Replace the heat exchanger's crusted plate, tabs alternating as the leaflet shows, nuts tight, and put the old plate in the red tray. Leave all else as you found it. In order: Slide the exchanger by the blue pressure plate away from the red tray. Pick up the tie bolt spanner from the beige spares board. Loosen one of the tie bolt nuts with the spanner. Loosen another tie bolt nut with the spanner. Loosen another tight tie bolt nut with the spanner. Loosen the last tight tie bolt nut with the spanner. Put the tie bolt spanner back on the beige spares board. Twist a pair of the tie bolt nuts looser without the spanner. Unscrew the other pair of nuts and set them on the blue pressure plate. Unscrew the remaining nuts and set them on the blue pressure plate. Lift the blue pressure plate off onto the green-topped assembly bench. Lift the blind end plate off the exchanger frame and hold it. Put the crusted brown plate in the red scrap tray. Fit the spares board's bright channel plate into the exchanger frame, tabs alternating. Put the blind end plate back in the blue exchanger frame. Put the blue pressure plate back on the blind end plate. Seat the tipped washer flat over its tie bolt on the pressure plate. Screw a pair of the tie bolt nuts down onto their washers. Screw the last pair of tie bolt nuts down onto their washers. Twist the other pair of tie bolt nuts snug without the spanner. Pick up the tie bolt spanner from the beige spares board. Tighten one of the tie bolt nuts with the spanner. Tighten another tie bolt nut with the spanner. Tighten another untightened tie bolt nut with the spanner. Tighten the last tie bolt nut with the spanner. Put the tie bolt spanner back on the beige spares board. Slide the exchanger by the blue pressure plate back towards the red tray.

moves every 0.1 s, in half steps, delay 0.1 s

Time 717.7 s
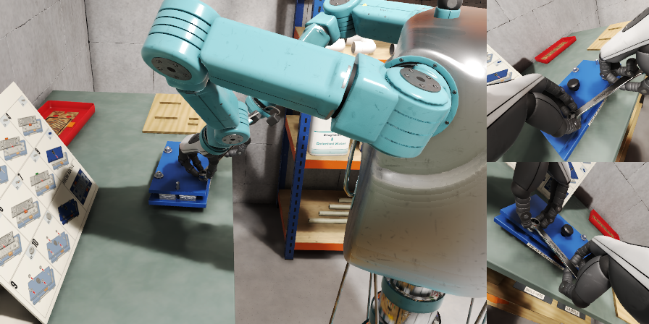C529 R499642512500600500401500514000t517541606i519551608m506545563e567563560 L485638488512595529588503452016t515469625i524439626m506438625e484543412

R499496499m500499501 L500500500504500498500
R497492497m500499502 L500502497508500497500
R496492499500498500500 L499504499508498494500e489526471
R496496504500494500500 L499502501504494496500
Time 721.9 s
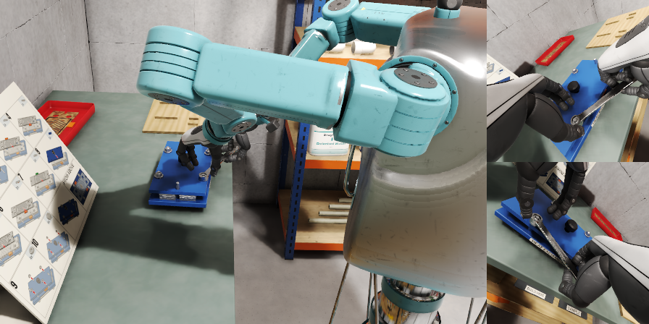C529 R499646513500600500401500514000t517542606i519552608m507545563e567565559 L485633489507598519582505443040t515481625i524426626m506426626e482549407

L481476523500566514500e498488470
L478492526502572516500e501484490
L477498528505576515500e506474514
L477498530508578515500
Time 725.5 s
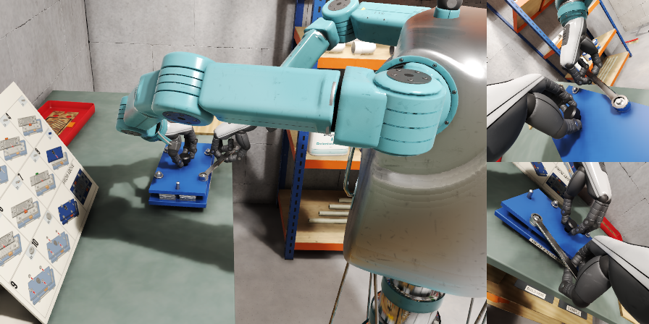C529 R499646513500600501401500514000t517542606i519552608m507545563e567565559 L473639503512596524458526413021t516471624i526435626m506435625e485564420

R521510487500524500500 L501530501
R524510484500530500500 L503534503
R522504482500532500500 L503538506
R521502481500530500500
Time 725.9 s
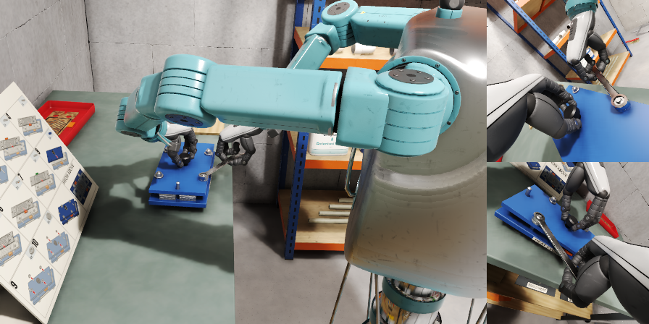C529 R504647510500600501405500530000t517542606i519552608m507545563e566570557 L472639503511596524458527413020t517470624i526435626m507434625e485565420

R519502480500530500500e480514478 L503538506
R516502480499532499500e477514475
R518502478499532499500e477518472
R516502477500532500500e476520470
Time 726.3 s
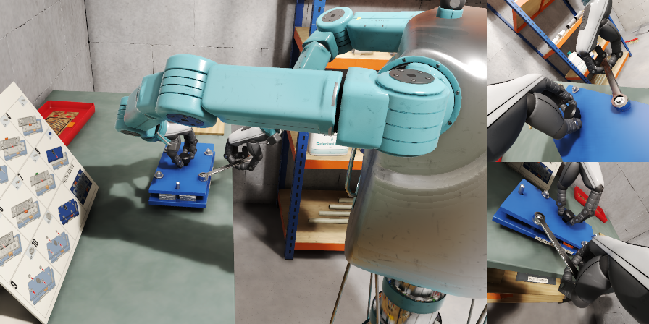C529 R508647505500600500414500551000t517542606i519552608m507545563e561573552 L472639504511597523458526413020t517470624i526435626m507435625e485565421

R513502477500530500500
R512504476500530500500 L504538507
R509502476499532499500i502491495
R509502473499532499500
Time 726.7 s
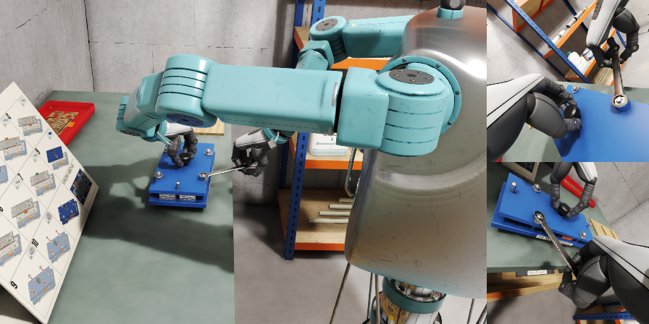C529 R512647499499600500427499569000t517542606i519552608m507545563e557578545 L472639504511597523458526413020t517470624i526435626m507435625e485565421

R506502473501530499500
R505502472501530499500
R502502474500530500500e479516458
R500502486t501505497i501493495m500500499
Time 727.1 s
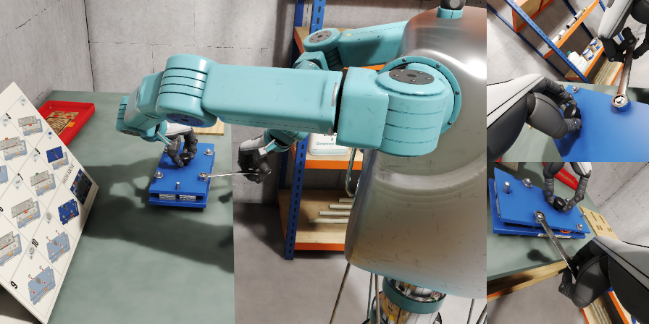C529 R514647493500600501445500583000t517542606i519551608m507545563e553583537 L472639504511597523458526413020t517470624i526435626m507435625e485565421

R497502497500506500500t501501499i501497498
Rt501500499i501498498m500499502
Ri501499498m500499504
Rm500499504
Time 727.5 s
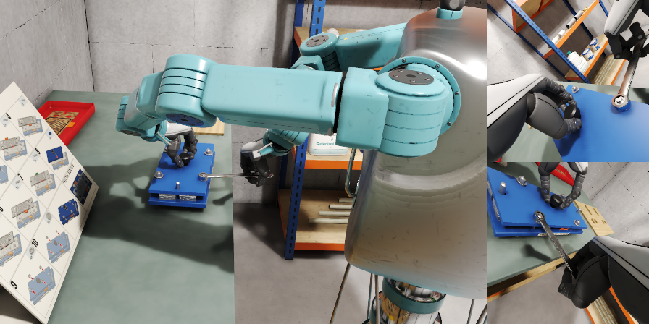C529 R514647491500600501449499586000t518541606i519551608m507545563e552583535 L472639504511597523458526413020t517470624i526435626m507435625e485565421

Rm500499503
Rm500500502
R493504504
R492504506m500500501
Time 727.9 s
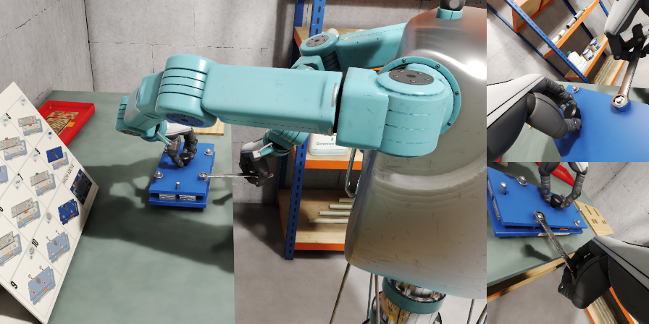C529 R514647491500600501449499586000t518541605i520552608m507544567e552583535 L472639504511597523458526413020t517470624i526435626m507435625e485565421

hold
Ri500499499
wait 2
R497502494499512499500
R498502484499522499500
